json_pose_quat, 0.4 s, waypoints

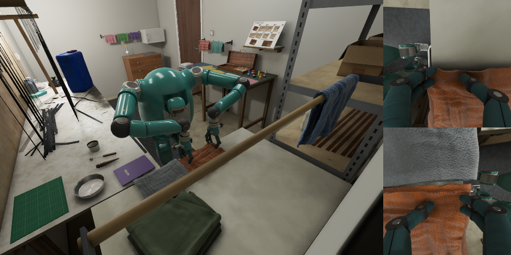R 368 -91 843, 1 -1 -100, -100 -4 -1, 47, tips 0 -33 145, 12 31 146, -12 31 146. L 354 123 842, 0 1 -100, 100 4 0, 44, tips 0 33 145, 12 -27 147, -12 -30 146. Base. Camera 1040 -444 1554, -72 43 -54, 54 84 -5
{"right": {"position": [0.368, -0.091, 0.843], "rotation": [0.000, -0.723, 0.691, -0.006], "gripper": 0.047, "thumb": [0.000, -0.033, 0.145], "index": [0.012, 0.031, 0.146], "middle": [-0.012, 0.031, 0.146]}, "left": {"position": [0.354, 0.123, 0.842], "rotation": [0.002, -0.691, -0.723, -0.003], "gripper": 0.044, "thumb": [0.000, 0.033, 0.145], "index": [0.012, -0.027, 0.147], "middle": [-0.012, -0.030, 0.146]}, "base": [0.000, 0.000, 0.000]}

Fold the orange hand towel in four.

{"right": {"position": [0.367, -0.091, 0.852], "gripper": 0.010, "thumb": [0.000, -0.010, 0.139], "index": [0.012, 0.013, 0.143], "middle": [-0.012, 0.014, 0.143]}, "left": {"position": [0.353, 0.123, 0.852], "gripper": 0.020, "thumb": [0.000, 0.016, 0.141], "index": [0.012, -0.013, 0.143], "middle": [-0.012, -0.018, 0.143]}}
